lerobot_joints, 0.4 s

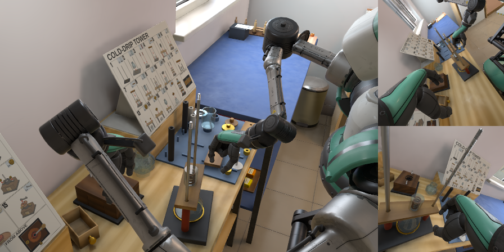R joints 108 22 -112 134 48 -98 143, 380 -19 953, 23 11 -97, 89 -43 16, 18, tips 16 24 124, 16 69 125, 6 43 74, -10 40 65, -21 39 59. L joints 72 60 -38 87 106 -97 -50, 490 298 1100, 0 0 -100, -21 98 0, 66, tips 15 -6 124, 24 -86 125, 6 -87 126, -10 -40 66, -21 -39 60. Torso joints 270. Base. Camera 186 704 1565, 31 -78 -55, -92 -40 4
{"right_j1.pos": 108.0, "right_j2.pos": 22.1, "right_j3.pos": -112.3, "right_j4.pos": 134.0, "right_j5.pos": 48.0, "right_j6.pos": -98.4, "right_j7.pos": 143.2, "right_grip.pos": 18, "right_thumb_x.pos": 15.6, "right_thumb_y.pos": 23.7, "right_thumb_z.pos": 124.1, "right_index_x.pos": 15.6, "right_index_y.pos": 69.3, "right_index_z.pos": 125.2, "right_middle_x.pos": 6.0, "right_middle_y.pos": 43.2, "right_middle_z.pos": 73.5, "right_ring_x.pos": -9.8, "right_ring_y.pos": 40.4, "right_ring_z.pos": 65.2, "right_little_x.pos": -21.0, "right_little_y.pos": 39.4, "right_little_z.pos": 58.8, "left_j1.pos": 71.5, "left_j2.pos": 59.7, "left_j3.pos": -38.5, "left_j4.pos": 86.8, "left_j5.pos": 106.2, "left_j6.pos": -97.2, "left_j7.pos": -49.9, "left_grip.pos": 68, "left_thumb_x.pos": 15.3, "left_thumb_y.pos": -6.1, "left_thumb_z.pos": 124.4, "left_index_x.pos": 24.0, "left_index_y.pos": -86.5, "left_index_z.pos": 125.4, "left_middle_x.pos": 6.3, "left_middle_y.pos": -86.9, "left_middle_z.pos": 125.7, "left_ring_x.pos": -9.9, "left_ring_y.pos": -40.1, "left_ring_z.pos": 65.9, "left_little_x.pos": -21.5, "left_little_y.pos": -38.7, "left_little_z.pos": 59.7, "t1.pos": 269.7, "forward.pos": 0.0, "left.pos": 0.0, "turn_left.pos": 0.0}

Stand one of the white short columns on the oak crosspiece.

{"right_j1.pos": 103.8, "right_j2.pos": 25.3, "right_j3.pos": -114.3, "right_j4.pos": 132.8, "right_j5.pos": 44.6, "right_j6.pos": -103.5, "right_j7.pos": 158.0, "right_grip.pos": 21, "right_thumb_x.pos": 14.7, "right_thumb_y.pos": 22.0, "right_thumb_z.pos": 124.0, "right_index_x.pos": 14.7, "right_index_y.pos": 71.8, "right_index_z.pos": 125.0, "right_middle_x.pos": 6.0, "right_middle_y.pos": 43.5, "right_middle_z.pos": 73.6, "right_ring_x.pos": -9.8, "right_ring_y.pos": 40.4, "right_ring_z.pos": 66.1, "right_little_x.pos": -21.4, "right_little_y.pos": 38.8, "right_little_z.pos": 58.9, "left_j1.pos": 71.6, "left_j2.pos": 59.7, "left_j3.pos": -38.4, "left_j4.pos": 86.9, "left_j5.pos": 106.3, "left_j6.pos": -97.3, "left_j7.pos": -49.8, "left_grip.pos": 68, "left_thumb_x.pos": 15.5, "left_thumb_y.pos": -6.0, "left_thumb_z.pos": 124.4, "left_index_x.pos": 24.0, "left_index_y.pos": -86.6, "left_index_z.pos": 125.5, "left_middle_x.pos": 6.3, "left_middle_y.pos": -87.0, "left_middle_z.pos": 125.7, "left_ring_x.pos": -9.9, "left_ring_y.pos": -40.2, "left_ring_z.pos": 65.8, "left_little_x.pos": -21.2, "left_little_y.pos": -38.7, "left_little_z.pos": 59.9, "t1.pos": 269.0, "forward.pos": 0.0, "left.pos": 0.0, "turn_left.pos": 0.0}
